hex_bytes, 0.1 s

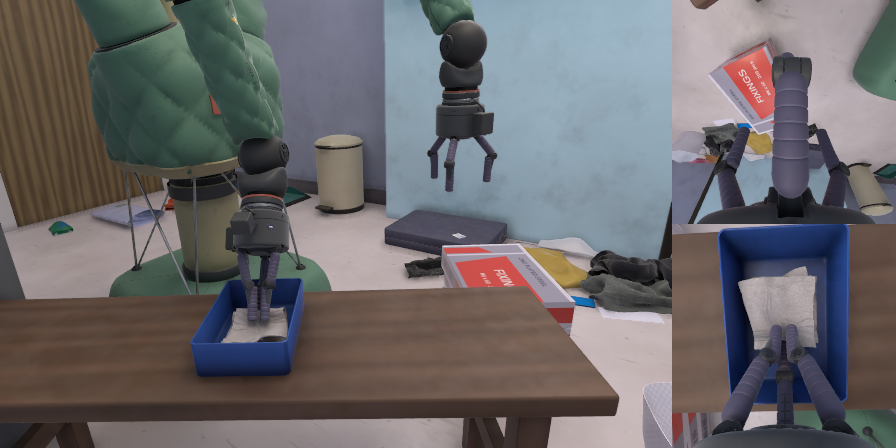R -126 316 528, -2 83 -55, -88 -28 -38, 7. L 219 203 777, 0 100 0, -100 0 -4, 102. Camera 674, -2 33 94, 100 5 0

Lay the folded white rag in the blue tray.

80B81180D83A79B7FEC6B800800800800800800006
